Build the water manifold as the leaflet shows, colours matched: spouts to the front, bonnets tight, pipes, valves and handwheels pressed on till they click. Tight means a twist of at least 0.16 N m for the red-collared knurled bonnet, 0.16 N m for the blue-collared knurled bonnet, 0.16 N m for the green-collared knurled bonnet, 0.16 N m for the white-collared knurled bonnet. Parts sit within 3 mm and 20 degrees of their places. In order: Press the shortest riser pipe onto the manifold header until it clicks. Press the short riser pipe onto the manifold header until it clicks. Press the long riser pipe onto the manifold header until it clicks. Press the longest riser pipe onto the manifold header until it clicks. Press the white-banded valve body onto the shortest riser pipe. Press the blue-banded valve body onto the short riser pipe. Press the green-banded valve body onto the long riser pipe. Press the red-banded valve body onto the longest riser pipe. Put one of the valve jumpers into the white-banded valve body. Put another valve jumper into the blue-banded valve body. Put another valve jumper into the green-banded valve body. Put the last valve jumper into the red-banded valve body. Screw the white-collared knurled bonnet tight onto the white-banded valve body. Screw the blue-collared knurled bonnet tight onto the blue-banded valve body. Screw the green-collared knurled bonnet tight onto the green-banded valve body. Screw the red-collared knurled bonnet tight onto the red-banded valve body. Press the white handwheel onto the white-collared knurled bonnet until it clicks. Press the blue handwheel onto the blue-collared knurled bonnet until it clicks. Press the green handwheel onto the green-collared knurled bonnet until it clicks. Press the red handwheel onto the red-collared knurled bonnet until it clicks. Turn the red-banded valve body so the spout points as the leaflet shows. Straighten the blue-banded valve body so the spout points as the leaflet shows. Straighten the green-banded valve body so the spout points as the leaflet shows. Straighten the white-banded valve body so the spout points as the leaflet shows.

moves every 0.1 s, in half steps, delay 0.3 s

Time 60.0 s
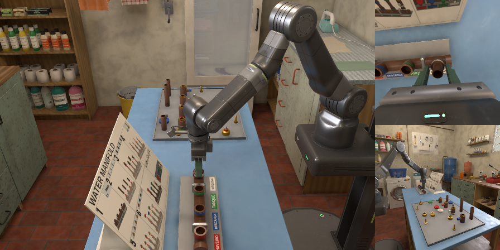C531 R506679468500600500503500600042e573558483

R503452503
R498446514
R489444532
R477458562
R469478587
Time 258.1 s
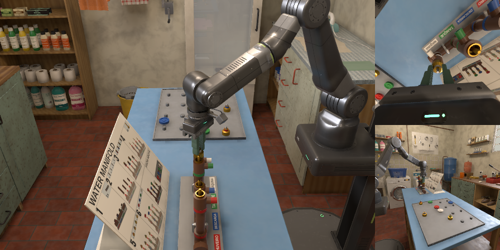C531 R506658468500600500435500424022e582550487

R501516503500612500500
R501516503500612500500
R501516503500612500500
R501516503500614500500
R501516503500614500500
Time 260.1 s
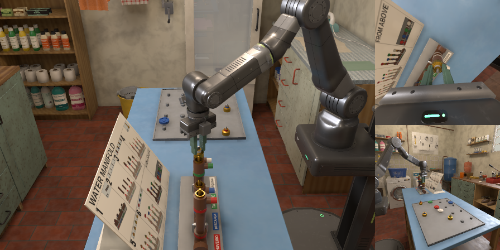C531 R506658468500600500581500559022e582550488

hold
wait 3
R501508503
R501518503
R503528503
R503536503501508498500
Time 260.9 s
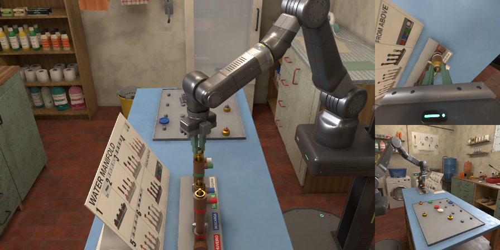C531 R506658468500600500581500558017e582550488

R502536501501546498500
R502536501499586497500
R501536503498606499500
R503536503500604500500
R504536502501566498500
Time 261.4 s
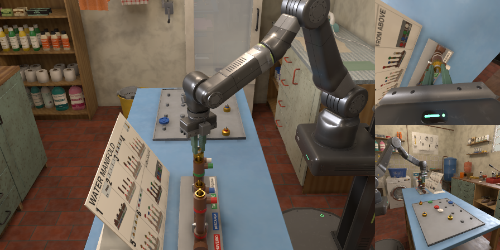C531 R506658468500600500589500546017e581551487

R502536501501526498500
hold
hold
R503530503
R503524503
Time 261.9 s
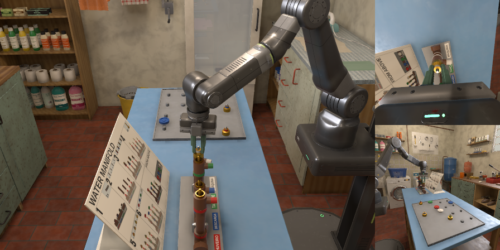C531 R505658468500600500598500482017e581551487

R504518502
R504514502500502500510
R504512502500502500507
hold
hold
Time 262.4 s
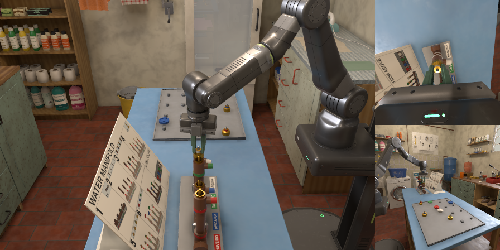C531 R505658468500600500598500481017e581551487

hold
R501512503
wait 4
R501482503
R501452503500498500510
R503436508500490500500
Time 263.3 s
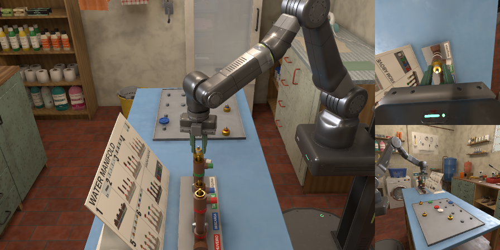C531 R506658468500600500598500481024e582550488

R509444519500478500500
R515458543500470500500
R522474563500464500500
R523492575500462500500
R523508576500462500500
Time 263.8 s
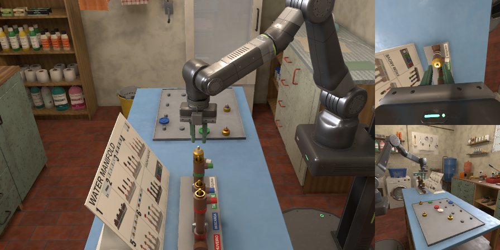C531 R506648470500600500599500489032e586547490

R523518576500464500500
R525518575500464500500
R525518575500462500500
R523520575502462501500
R523520575502464501500
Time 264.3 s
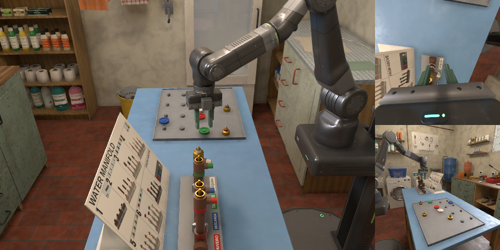C531 R511647488500600499597500523034e591542499

R526520573500464500500
R525518575500462500500
R523518575502462501500
R523520575503462499500
R523520575500462500500
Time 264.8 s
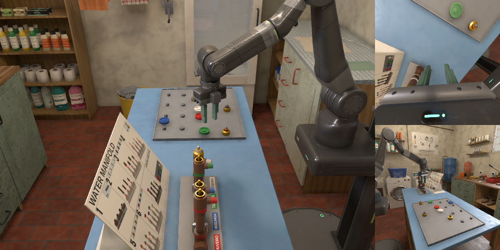C531 R518652508500600499584500555034e593540507

R524520573500462500500
R524518573502464501500
R524520573502464501500
R523520575500462500500
R525520575501462498500
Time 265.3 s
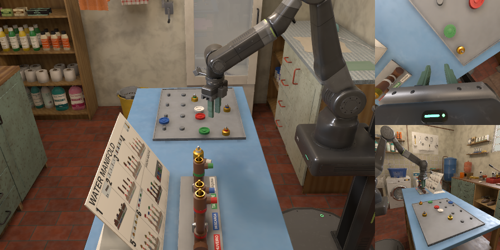C531 R524658529500600499559501581034e593539515

R523518575502462501500
R524518573502462501500
R524520573500464500500
R524520573500464500500
R523520575502462501500
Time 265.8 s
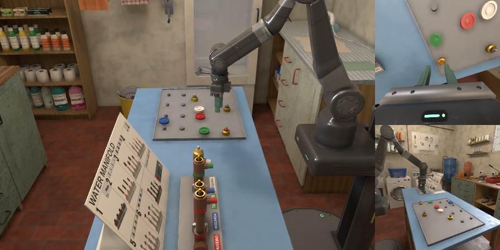C531 R530663549500600499527501596034e591541523

R524518573502462501500
R524518573502462501500
R524518573502462501500
R524520573501462498500
R522520572501464498500
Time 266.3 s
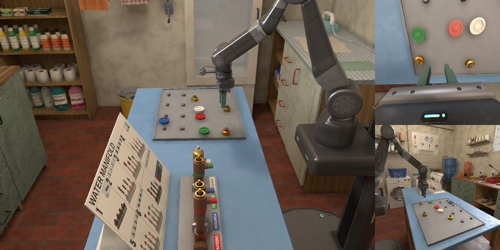C531 R536669569500600499493501600034e589543534

R522520572502464501500
R524520573502462501500
R524522568502464501500
R515520547502474501500
R510516524500484500500
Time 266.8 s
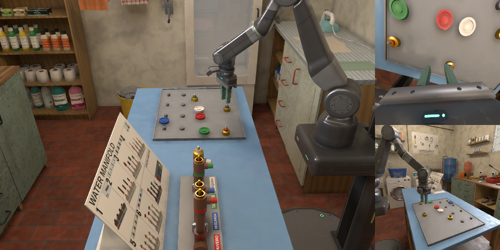C531 R541674587500600499462501593034e587548546

R505506509
hold
R501498498502500501500
hold
hold
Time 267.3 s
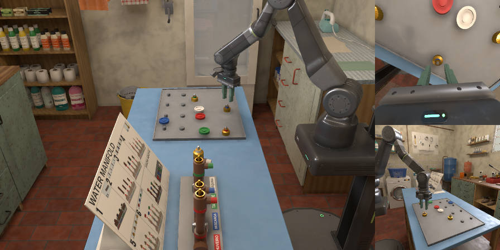C531 R545679600500600499441501580034e585551553

hold
hold
R502498494
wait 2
R502500496
hold
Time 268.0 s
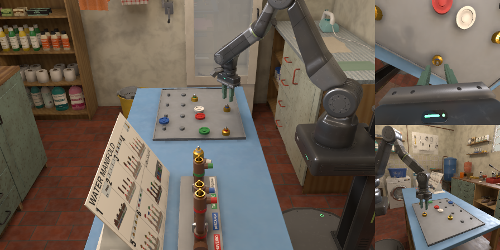C531 R545679600500600500441500580034e585551553

hold
R500516500
R500534500
R500536500
R501526498
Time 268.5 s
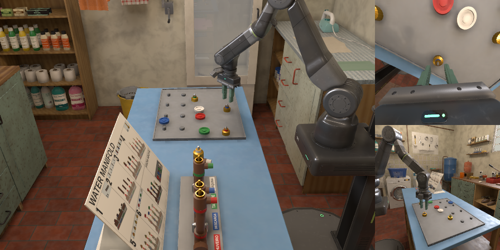C531 R545680600500600500441500580034e585551553

R503520499
R503518497
hold
R501502498
hold
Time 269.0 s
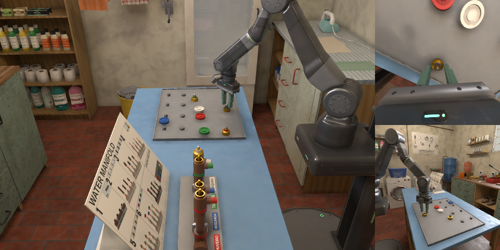C531 R545688600500600500441500580034e581556556

R501498498500500500466
hold
hold
hold
hold
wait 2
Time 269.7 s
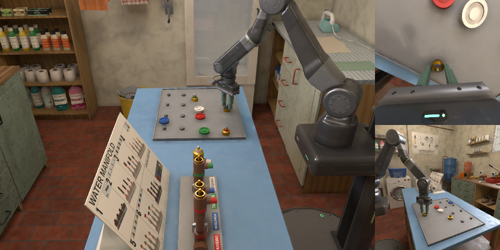C531 R545689600500600500441500580028e580557557

hold
R503486499
R502472496500498500500
R500456485500490500500
R498446469500478500500
R489450442500470500500
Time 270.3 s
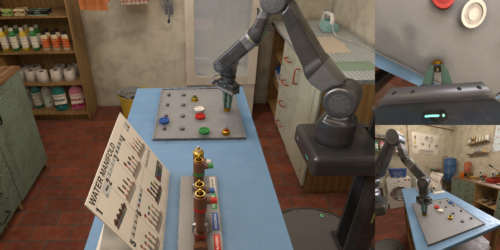C531 R545688600500600500440500580016e580556556

R485462416500466500500
R482470402500464500500
R483472400500462500500
R482472402500462500500
R482472402500464500500
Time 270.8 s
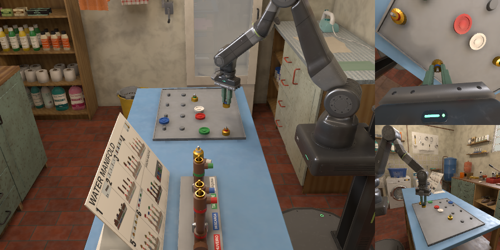C531 R542676586500600500423500564016e586548546

R482472402498464499500
R484474403498464499500
R482472402497464501500
R482472402499464502500
R482472402500462500500
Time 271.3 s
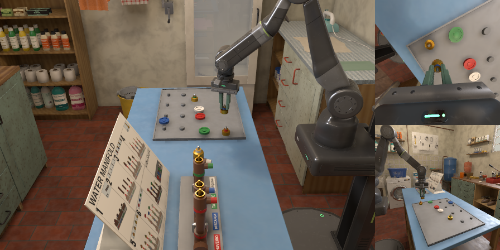C531 R536669559501600501406500534016e590542530

R482474402498462499500
R482472402497464501500
R482472402499464502500
R482472402500464500500
R481474404498464499500
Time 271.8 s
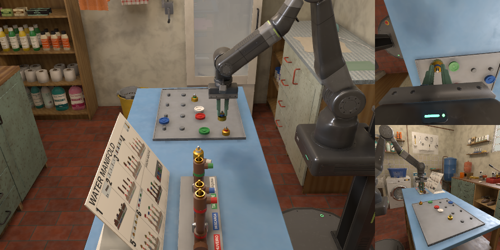C531 R531662533500600500400500499016e595539517

R481474404498464499500
R483472404498464499500
R482472402500464500500
R481472404499462502500
R481472404497462501500
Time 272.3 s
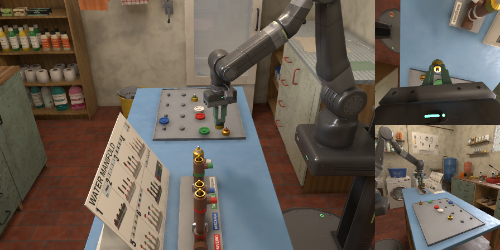C531 R526655506500600501406501466016e597538507

R483472404498464499500
R483474404500464500500
R483474404500464500500
R481472404498464499500
R481472404497464501500
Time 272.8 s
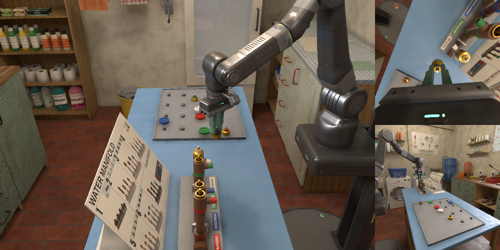C531 R520648480500600501423501436016e597539498

R483472404497464501500
R483474404500464500500
R483478404500462500500
R481484404497462501500
R481496404497464501500
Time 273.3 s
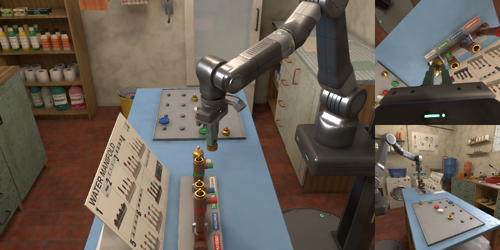C531 R515641453500600500449500414016e594544487

R483508409500466500500
R490514435500474500500
R495514465497484501500
R500506489497494501500
hold
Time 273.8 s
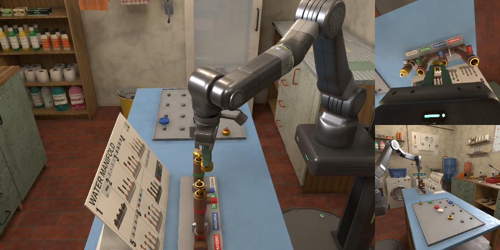C531 R510640427500600501481501402016e587553472

hold
hold
hold
R502498505
R501498507
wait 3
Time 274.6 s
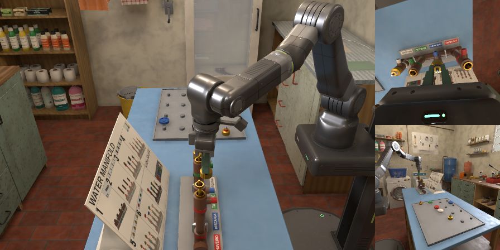C531 R509642425500600500485500401016e586556470

R486510503
R472522506
R477526503
R493522501
R504520502
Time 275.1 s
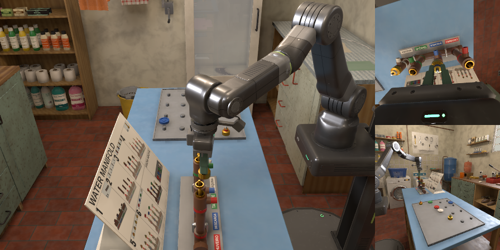C531 R507644425500600500485500401016e585556470

R503520503
R501522503
R501520503
R504514502
hold
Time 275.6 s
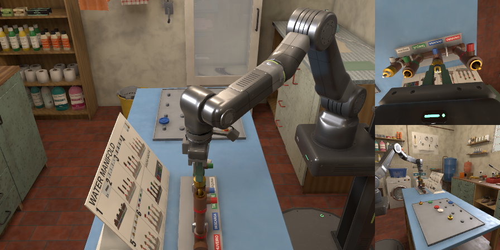C531 R505650426500600500485500401016e582560468

hold
R503514503501546498500
R503514503501592498500
R504514502501608498500
R504514502501610498500
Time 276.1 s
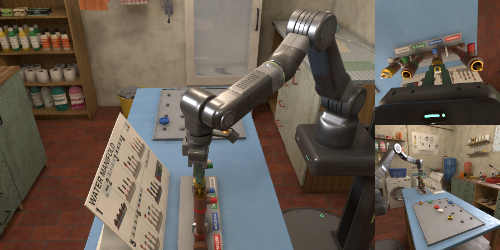C531 R505651425499600500485500401016e581560468

R504514502500612500500
R503514503500612500500
R503514503499612497500
R503514503499612497500
R504514502501612498500
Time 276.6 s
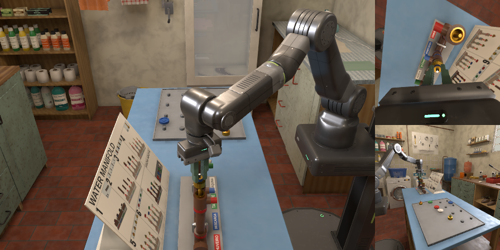C531 R505651425499600500407499463016e581560467

R502514501501612498500
R501514503501612498500
R503514503499612497500
R503514503500612500500
R503514503500612500500
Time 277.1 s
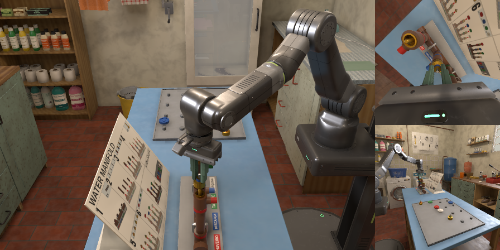C531 R505651425500600500421500561016e581561467

R503514503501612498500
R503514503499612497500
R503514503499612497500
R503514503500612500500
R503512503501612498500
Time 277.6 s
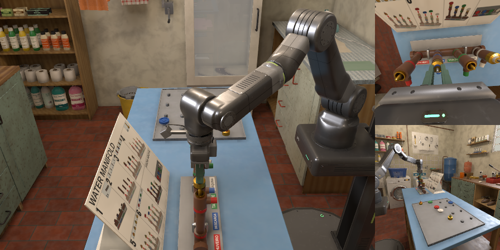C531 R505651425500600500512500599016e581560467

R503512503501612498500
R503512503501612498500
R503512503500612500500
R503512503500612500500
R503512503500604500500
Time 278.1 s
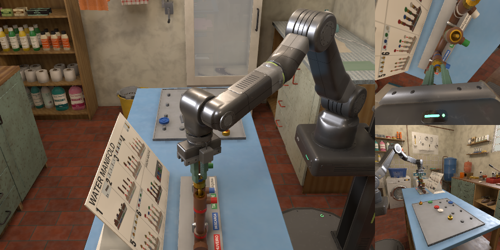C531 R505652425500600500591500541016e581560468

R503512503500566500500
hold
R503512503501506498500
hold
hold
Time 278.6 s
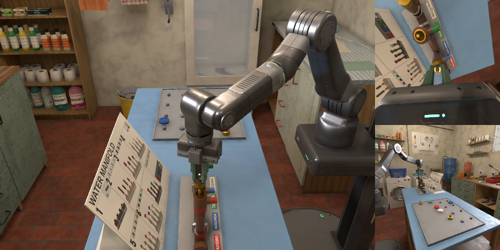C531 R505652426499600500593501463016e581560468

R503514503501500498510
R503514503501500498506
hold
hold
R503508503500500500500
R501504503
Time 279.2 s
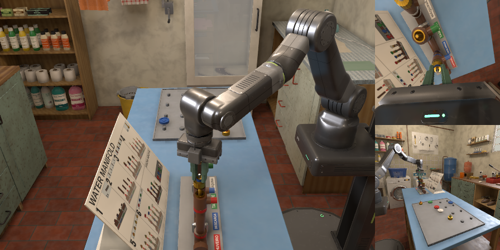C531 R505652426500600500593500462025e581560468

R501500503
R501496503
R501490503500492500500
R501490503500454500500
R504494502500414500500
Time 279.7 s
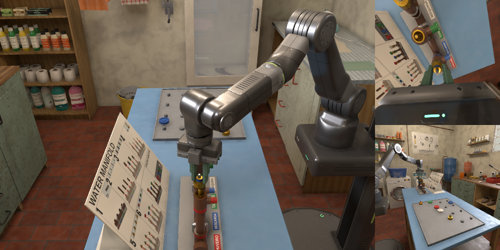C531 R505652426500600500593500462023e581560468

R504498502500394500500
R504498502500390500500
R501498503500390500500
R501498503500390500500
R501498503498390499500
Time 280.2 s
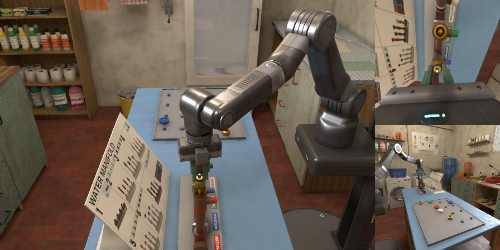C531 R505651426500600500597500525022e581560468

R504498502498390499500
R502498501500390500500
R502498501500388500500
R501500503500388500500
R503498503500390500500
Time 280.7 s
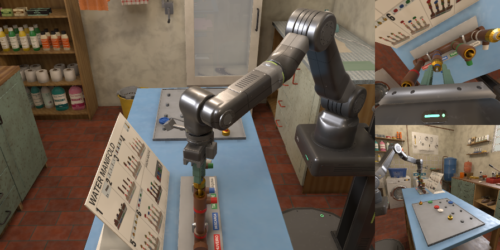C531 R505651426500600500529500596022e581560468

R503498503500390500500
R502498501500390500500
R501498503500390500500
R501498503500390500500
R503498503500390500500
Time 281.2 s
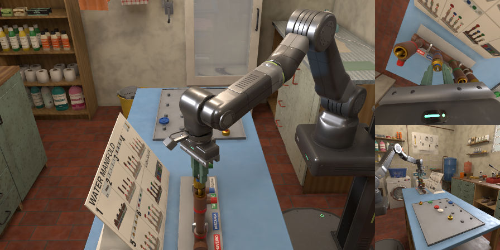C531 R505651426500600500432500574022e581560468

R504498502500390500500
R502498501497390501500
R502498501498390499500
R503498503500390500500
R501498503499390502500
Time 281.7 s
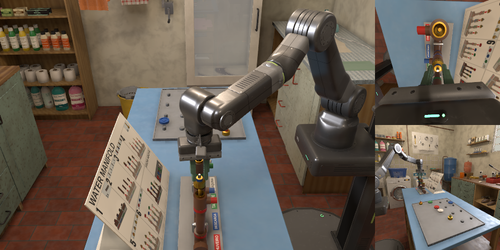C531 R505651426500600501400500490022e581560468

R501498503499390502500
R502500501500398500500
R504506502500436500500
R504510502500476500500
R503512503
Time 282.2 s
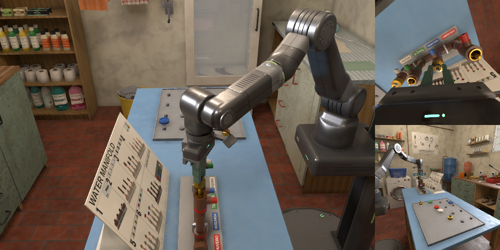C531 R505651426500600500466500406022e581560468

R501512503500508500500
R501514503500546500500
R501514503500586500500
R501514503500604500500
R501514503500608500500
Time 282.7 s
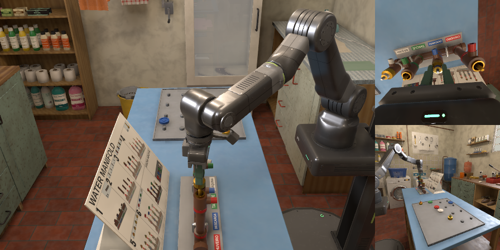C531 R505652426500600500479500402022e581560467

R501514503500610500500
R501514503501610498500
R501514503501610498500
R501514503500610500500
R502514505500610500500
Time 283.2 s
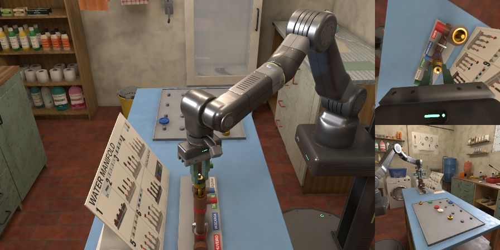C531 R505652425500600500408500460022e581560467

R502514505500610500500
R500514504501610498500
R501514503501610498500
R503514503501610498500
R503514503500610500500
